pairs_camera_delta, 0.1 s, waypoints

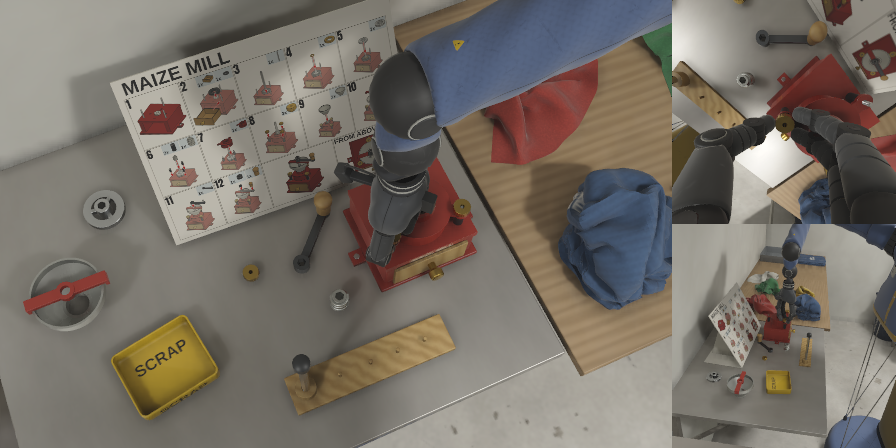R 81 13 1158, 0 40 92, 40 -84 37, 21, tips 0 -23 177, 15 21 178, -15 21 178. Base. Camera 1213, -1 -40 -92

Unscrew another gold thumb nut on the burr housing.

position x=-2 y=-1 z=-1 rotation rx=+0.2 ry=+14.0 rz=+31.8 grip=+4 thumb thumb_x=+0 thumb_y=-1 thumb_z=-1 index index_x=+0 index_y=+2 index_z=+0 middle middle_x=+0 middle_y=+2 middle_z=+0 | base forward=+0 left=+0 turn_left=+0.0
